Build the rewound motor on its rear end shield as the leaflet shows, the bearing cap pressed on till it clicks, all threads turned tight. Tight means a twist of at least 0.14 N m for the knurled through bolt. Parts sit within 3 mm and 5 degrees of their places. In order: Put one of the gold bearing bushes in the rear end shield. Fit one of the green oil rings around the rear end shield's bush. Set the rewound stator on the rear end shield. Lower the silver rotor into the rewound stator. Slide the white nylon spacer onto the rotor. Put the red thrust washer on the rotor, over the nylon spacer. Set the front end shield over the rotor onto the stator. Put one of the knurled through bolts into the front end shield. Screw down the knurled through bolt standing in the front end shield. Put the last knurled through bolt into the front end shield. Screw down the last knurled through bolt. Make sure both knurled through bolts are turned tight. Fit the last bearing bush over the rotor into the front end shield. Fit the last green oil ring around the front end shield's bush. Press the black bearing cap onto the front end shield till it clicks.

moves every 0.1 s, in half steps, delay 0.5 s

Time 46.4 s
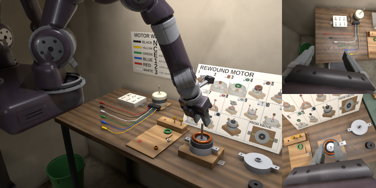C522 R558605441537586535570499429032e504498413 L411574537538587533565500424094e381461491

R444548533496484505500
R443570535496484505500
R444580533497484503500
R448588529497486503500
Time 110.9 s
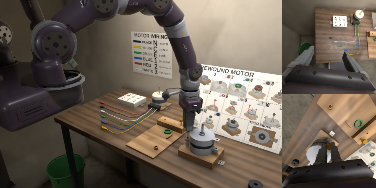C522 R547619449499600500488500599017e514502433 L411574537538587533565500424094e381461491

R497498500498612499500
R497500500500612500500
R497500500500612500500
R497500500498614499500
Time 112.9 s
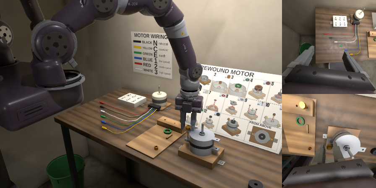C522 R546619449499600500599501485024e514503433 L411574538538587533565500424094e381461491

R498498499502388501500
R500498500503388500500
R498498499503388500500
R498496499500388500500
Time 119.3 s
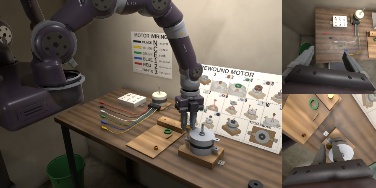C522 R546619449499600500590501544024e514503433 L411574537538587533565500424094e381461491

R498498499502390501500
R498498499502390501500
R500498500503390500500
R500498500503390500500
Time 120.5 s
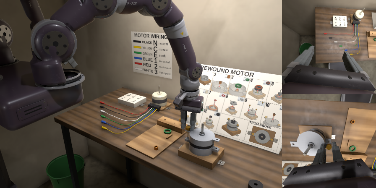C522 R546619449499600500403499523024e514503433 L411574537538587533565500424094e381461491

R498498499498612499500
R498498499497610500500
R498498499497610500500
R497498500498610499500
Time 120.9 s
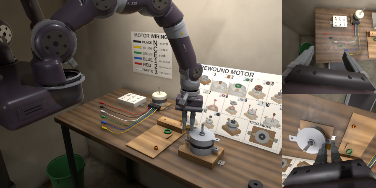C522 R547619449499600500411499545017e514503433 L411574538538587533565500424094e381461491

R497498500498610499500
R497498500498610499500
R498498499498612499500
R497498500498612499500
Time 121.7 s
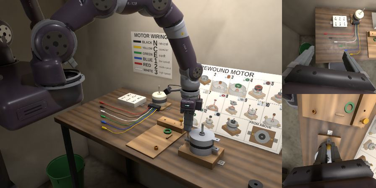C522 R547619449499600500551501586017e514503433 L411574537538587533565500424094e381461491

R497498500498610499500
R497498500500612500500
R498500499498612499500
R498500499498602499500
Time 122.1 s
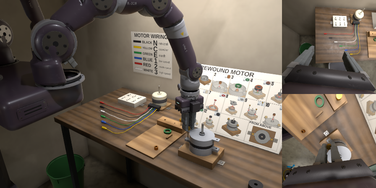C522 R547619449499600500598501521017e514503433 L411574537538587533565500424094e381461491

R498498499500564500500
R497498500500524500500
hold
hold
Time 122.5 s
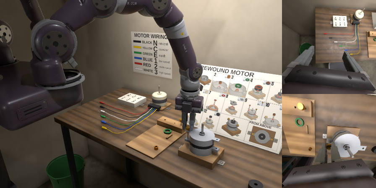C522 R547619449499600500582501443017e514503433 L411574537538587533565500424094e381461491

R498498499500500500510
R498498499500500500508
hold
hold
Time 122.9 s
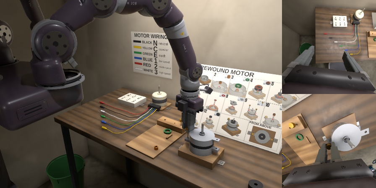C522 R547620449499600500562500422017e514503433 L411574537538587533565500424094e381461491

R497496500500498500500
R498482506500486500500
R498470511500470500511
R497474521500446500500
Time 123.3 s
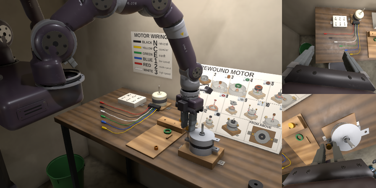C522 R547620449499600500562500422025e514503433 L411574538538587533565500424094e381461491

R496486531501426498500
R497494534503416500500
R498498536502414501500
R498500536502414501500
R497500537503414500500
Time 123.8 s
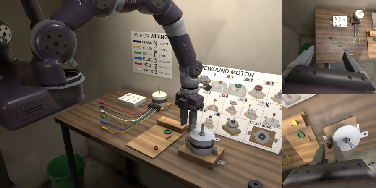C522 R546616450499600500570500429036e513501434 L411574537538587533565500424094e381461491

R495502536503414500500
R495502536500412500500
R497502534500412500500
R498504536503414500500
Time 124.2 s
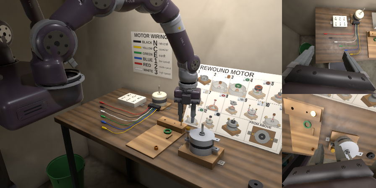C522 R546615458500600499599500488036e511502439 L411574538538587533565500424094e381461491

R497506534502414501500
R495506536502414501500
R497508537502414501500
R498510536503414500500
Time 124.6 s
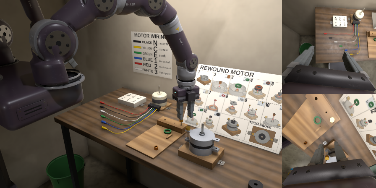C522 R546616465500600499590501543036e510504442 L411574537538587533565500424094e381461491

R497512534501412498500
R497516534501414498500
R495522530502424501500
R497526524502440501500
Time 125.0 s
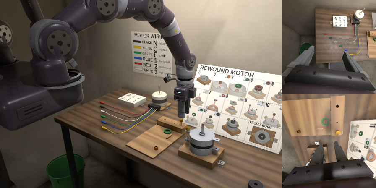C522 R545617474499600500539501592036e508509447 L411574538538587533565500424094e381461491

R498518514500464500500
hold
R498498499
hold
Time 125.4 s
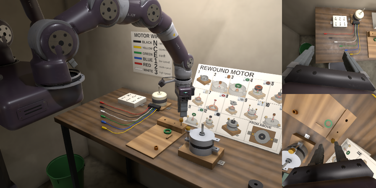C522 R545620481500600500483500599036e507513450 L411574538538587533565500424094e381461491

hold
hold
R500508497501500498489
R501518493
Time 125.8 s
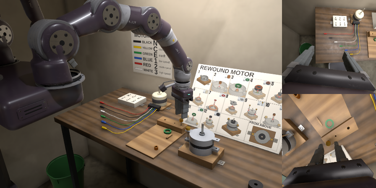C522 R545624485500600499455501590036e507519452 L411574538538587532565500424094e381461491

R500522494
R500520497
R498514499
R498506499
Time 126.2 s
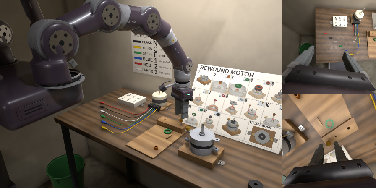C522 R545624485500600500456500590036e507519452 L411574538538587533565500424094e381461491

hold
hold
R498498499500500500475
hold
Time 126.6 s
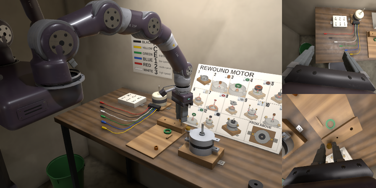C522 R545629484500600500456500590025e507522452 L411574538538587533565500424094e381461491

R498500499
hold
hold
hold
R498490499
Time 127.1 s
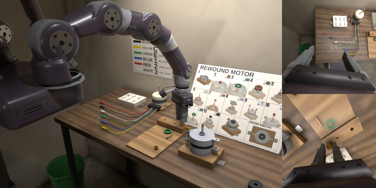C522 R545630484500600500456500590025e507523452 L411574538538587533565500424094e381461491

R498478499
R498456499
R498442499
R498442499
R498454499
R498474499
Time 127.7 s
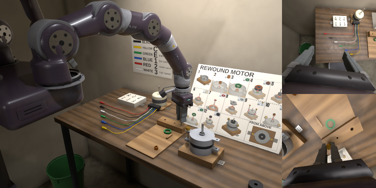C522 R545629484500600500456500590017e507521452 L411574538538587532565500424094e381461491

R498490499
hold
hold
R507482483500496500500
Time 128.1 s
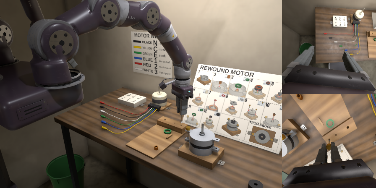C522 R545618484501600500456500590017e506512451 L411574537538587533565500424094e381461491

R516468464500488500500
R526462437499480502500
R534464418499474502500
R542468409500472500500
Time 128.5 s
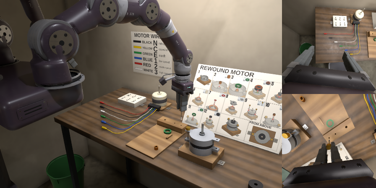C522 R545616484500600500456500590017e506511451 L411574538538587532565500424094e381461491

R543474405500470500500
R542478407497470500500
R542480407497470500500
R545484406498470499500
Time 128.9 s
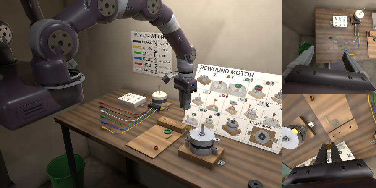C522 R549610475500600500446500584017e509503444 L411574538538587532565500424094e381461491

R543488405498470499500
R541494408498470499500
R537500418498474499500
R527510441498482499500
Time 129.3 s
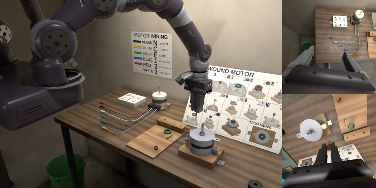C522 R559605455500600499429500570017e514499432 L411574537538587532565500424094e381461491

R515518465500488500500
R506512484
R500502494498498499500
hold
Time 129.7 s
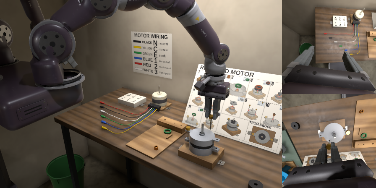C522 R568603435500600499415501553017e519499421 L411574537538587533565500424094e381461492

hold
hold
hold
R496500502
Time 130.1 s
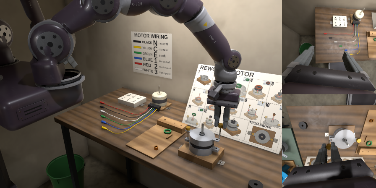C522 R571606428500600499412501547017e521502418 L411574537538587533565500424094e381461492

R493500505
R491502508
R491500508
R491502508
R493502505
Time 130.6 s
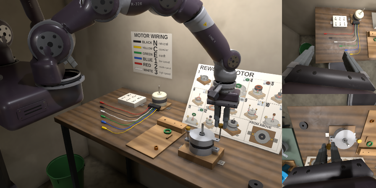C522 R571606428501600498411501546017e521502418 L411574537538587533565500424094e381461491

R496504502
R498504499
R498504499
R497504497
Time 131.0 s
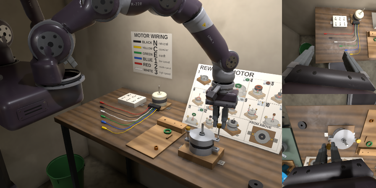C522 R570607430501600498411502546017e520502419 L411574537538587533565500424094e381461491

R496506499
R497508500
R499508502
R500508500
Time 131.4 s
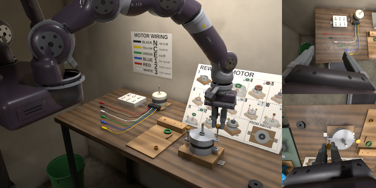C522 R569608431501600498411501546017e520503420 L411574537538587533565500424094e381461491

R498508499
R498508499
R497508500
R497510500
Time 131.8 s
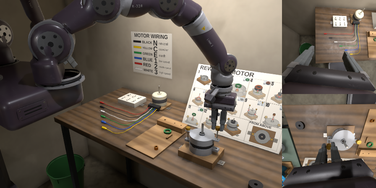C522 R569610431501600498411501547017e521504420 L411574537538587533565500424094e381461491

R497510500
R498510499
R500508500
R500508500
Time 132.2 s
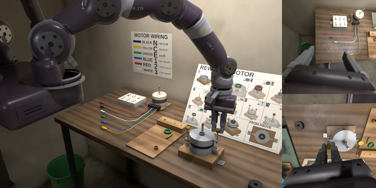C522 R570613431501600498411501547017e521506420 L411574537538587533565500424094e381461491

R497508500
R496508499
R497506500
R498504499
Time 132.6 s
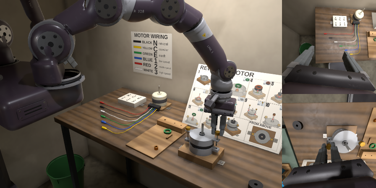C522 R570615431501600498411501546017e522508420 L411574537538587533565500424094e381461491

R498502499
R497502500
R500502500
R500502500
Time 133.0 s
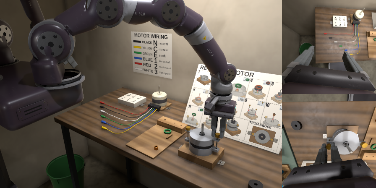C522 R570617431501600498411501547017e522511420 L411574537538587533565500424094e381461491

R500504500
R498498499
hold
hold
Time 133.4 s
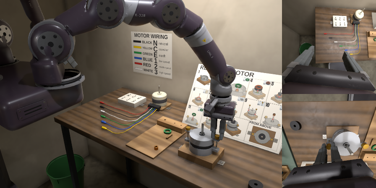C522 R569619431501600498411501547017e522511420 L411574537538587533565500424094e381461491

hold
hold
hold
R500498500500546500500
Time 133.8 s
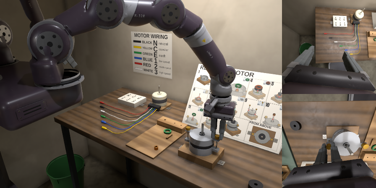C522 R569619431501600498411501546017e522511420 L411574538538587533565500424094e381461492

R500500500500594500500
R500500500500612500500
R500500500500612500500
R500500500498614499500
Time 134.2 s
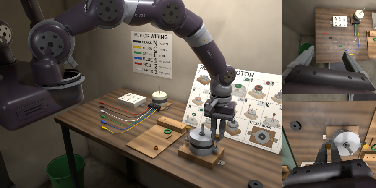C522 R569619431501600498411501546017e522511420 L411574537538587533565500424094e381461491

R500500500498614499500
R500500500498614499500
R500500500500614500500
R500500500500614500500
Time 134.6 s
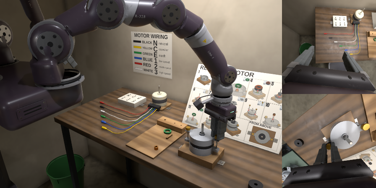C522 R570619431499600499466501594017e523512420 L411574537538587533565500424094e381461492

R500500500498614499500
R500500500498612499500
R500500500498612499500
R500500500500614500500
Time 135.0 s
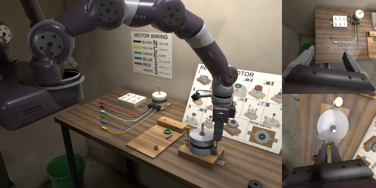C522 R570619431498600500548501588017e523513419 L411574537538587533565500424094e382461492

R502500501500614500500
R502500501497614500500
R502500501498614499500
R502500501498614499500
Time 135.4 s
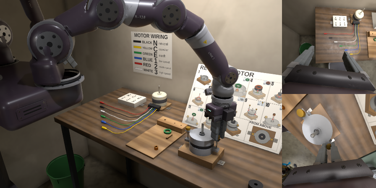C522 R569619430498600501594501534017e523512419 L411574537538587533565500424094e382461492

R502500501500606500500
R502500501501568498500
hold
hold
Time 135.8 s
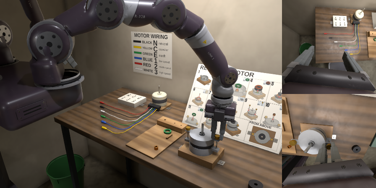C522 R569619430499600501588502453017e523512419 L410574537538587533565500424094e381461492

hold
R502498501498488499510
R502498501496468499507
R500498500497436500500
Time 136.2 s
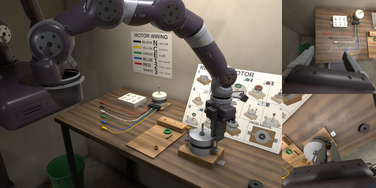C522 R569619431500600502545502411017e523511419 L411574537538587533565500424094e381461492

R497498497500406500500
R496496499501392498500
R496496499501392498500
R497498500500392500500
R498498499500390500500
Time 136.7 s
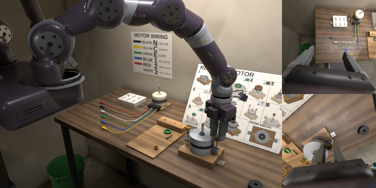C522 R570619431500600500559500419024e523512420 L411574538538587533565500424094e381461492

R500498500502390501500
R498498499502390501500
R497498500500390500500
R496498499500390500500
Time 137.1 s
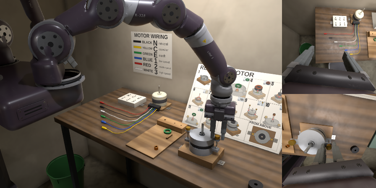C522 R570619431501600500599499485024e522511420 L411574537538587533565500424094e381461491

R497496500502390501500
R498496499502390501500
R498498499500390500500
R496500499500390500500
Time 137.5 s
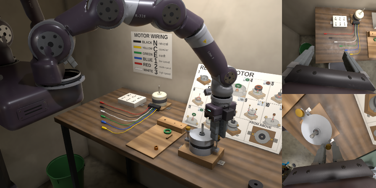C522 R570619431500600500579500562024e522512420 L411574537538587533565500424094e381461491

R497498500500392500500
R498496499502390501500
R498496499503390500500
R496498499501390498500
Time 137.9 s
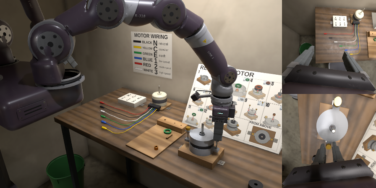C522 R570619431500600500509500600024e522512419 L411574537538587533565500424094e381461491

R497498500500392500500
R497498500500390500500
R498498499500390500500
R498498499500390500500
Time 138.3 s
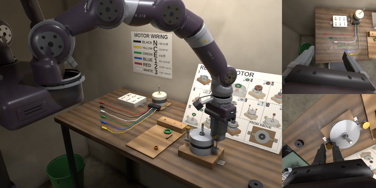C522 R570619431500600500434500575024e522512419 L411574537538587533565500424094e381461491

R498498499500390500500
R497498500503390500500
R497496500503390500500
R498496499500390500500
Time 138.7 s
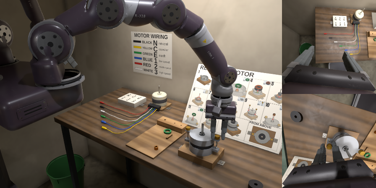C522 R570619431500600500400500504024e522512419 L411574537538587533565500424094e381461491

R498498499500390500500
R497498500500406500487
R497498500501482498500
R497498500501564498500
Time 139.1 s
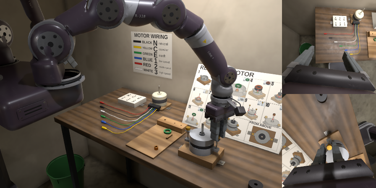C522 R570619431500600500422500437024e522512419 L411574537538587533565500424094e381461491

R497498500500604500500
R497498500500612500500
R497498500500614500500
R499498502500612500500
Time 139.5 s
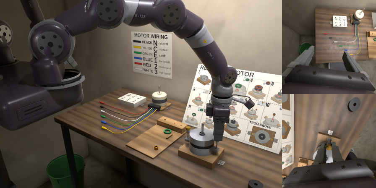C522 R570619431500600499490499401017e522512419 L411574537538587533565500424094e381461491

R499498502498612499500
R499498502498612499500
R500498503500612500500
R500498503500614500500
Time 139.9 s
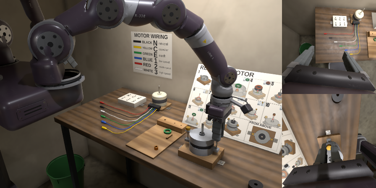C522 R570619430500600500425500434017e522512419 L411574537538587533565500424094e381461492

R500498503500614500500
R502498501501612498500
R502498501500612497500
R502498501498612499500
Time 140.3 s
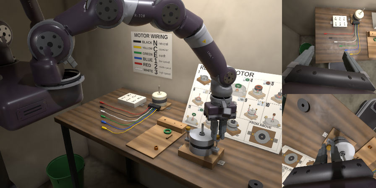C522 R569619430500600499400500500017e522512419 L411574537538587533565500424094e382461492

R502498501498612499500
R503498500500614497500
R503498500500614497500
R503498500500612497500
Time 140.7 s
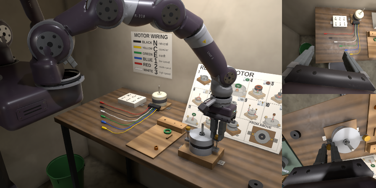C522 R569619430500600500441500581017e522512419 L411574537538587533565500424094e381461492

R503498500500612497500
R501498498500612497500
R501498498498612499500
R501498498498614499500
